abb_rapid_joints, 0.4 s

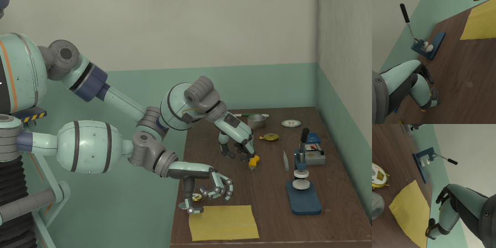R joints 82 -15 -102 49 -158 40 -136, 708 219 44, 65 -12 -75, 54 78 33, 29, tips 16 17 107, 16 78 108, 6 43 74, -10 40 66. L joints 31 37 -4 102 16 -101 15, 560 454 41, -13 22 -97, -95 -31 6, 6, tips 18 -31 107, 18 -61 108, 7 -44 74, -10 -40 66. Torso joints 302. Camera 1538 -554 680, -71 61 -35, 66 75 -6
T_ROB_R: MoveAbsJ [82.1,-14.8,-102.3,49.1,-158.5,40.2,-136.1], vmax, fine, tool0;
T_ROB_R: g_MoveTo 28.7;
T_ROB_R: Set_thumb [16.3,16.9,107.0];
T_ROB_R: Set_index [16.2,77.7,107.8];
T_ROB_R: Set_middle [6.2,43.4,74.1];
T_ROB_R: Set_ring [-9.8,40.2,66.0];
T_ROB_L: MoveAbsJ [30.9,37.2,-4.3,102.5,16.3,-101.2,14.7], vmax, fine, tool0;
T_ROB_L: g_MoveTo 6.1;
T_ROB_L: Set_thumb [17.6,-31.4,106.5];
T_ROB_L: Set_index [17.9,-61.4,107.6];
T_ROB_L: Set_middle [6.7,-43.6,74.4];
T_ROB_L: Set_ring [-9.8,-40.0,65.9];
Set_torso [302.1];

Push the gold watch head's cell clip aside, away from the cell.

T_ROB_R: g_MoveTo 29.1;
T_ROB_R: Set_thumb [16.4,16.8,107.0];
T_ROB_R: Set_index [16.2,77.6,107.8];
T_ROB_R: Set_middle [6.2,43.6,74.0];
T_ROB_R: Set_ring [-9.9,40.2,65.5];
T_ROB_L: MoveAbsJ [31.4,36.9,-3.2,104.0,27.9,-99.3,4.3], vmax, fine, tool0;
T_ROB_L: g_MoveTo 2.8;
T_ROB_L: Set_thumb [17.6,-33.2,105.4];
T_ROB_L: Set_index [18.1,-59.8,107.6];
T_ROB_L: Set_middle [5.7,-43.5,74.1];
T_ROB_L: Set_ring [-9.8,-41.0,65.9];
